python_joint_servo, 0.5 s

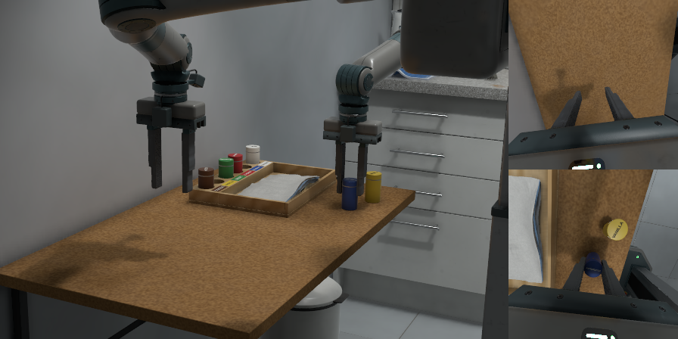R joints 46 59 -93 130 46 -75 -15, 343 -280 809, -1 0 -100, -100 -4 1, 37. L joints 82 37 -109 107 77 -69 -14, 548 181 907, 0 0 -100, -100 -4 0, 58. Torso joints 836. Base. Camera -316 1546 1365, 43 -86 -26, -89 -45 1
right.servo_j([0.806, 1.021, -1.622, 2.263, 0.797, -1.317, -0.254])
right.gripper.move(0.037)
left.servo_j([1.437, 0.646, -1.904, 1.868, 1.336, -1.209, -0.251])
left.gripper.move(0.058)
torso.move(0.836)
base.move(0.000, 0.000, 0.000)

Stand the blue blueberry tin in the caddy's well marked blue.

right.servo_j([0.875, 1.058, -1.580, 2.366, 0.888, -1.399, -0.239])
right.gripper.move(0.031)
